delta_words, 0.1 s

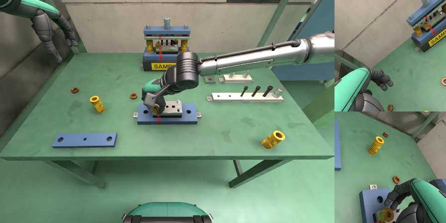R -43 383 319, 0 100 0, -75 0 66, 30, tips 15 24 124, 24 69 125, 6 69 125, -10 40 63, -22 40 57. L -286 200 379, 0 100 -1, 0 -1 -100, 71, tips 15 -4 124, 24 -89 125, 6 -89 125, -10 -40 66, -21 -39 59. Base. Head 0 44. Camera 460, 0 79 62, 100 0 0

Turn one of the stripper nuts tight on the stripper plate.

R away 2 ccw 17 open 1t500500500i500499500m500500500r500500501l501500502 L right 0 close 1t500500500i500500500m500500500r500500500l500500499 B500500500
